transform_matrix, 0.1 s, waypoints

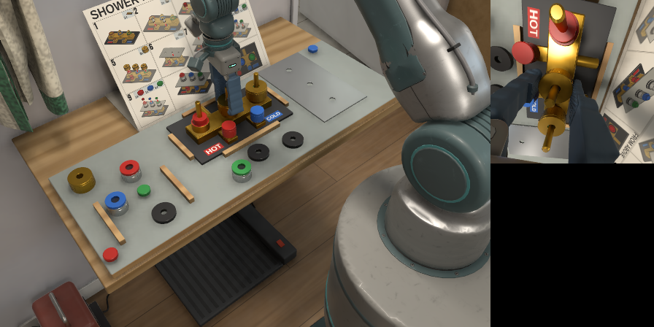R 599 28 78, 0 0 -100, 100 -9 0, 51. Camera -152 469 773, 57 -38 -73, -58 -81 -4
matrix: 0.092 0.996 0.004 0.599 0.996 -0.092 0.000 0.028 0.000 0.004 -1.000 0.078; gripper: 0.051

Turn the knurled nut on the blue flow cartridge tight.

matrix: 0.592 0.806 0.001 0.595 0.806 -0.592 -0.011 0.015 -0.008 0.007 -1.000 0.079; gripper: 0.040
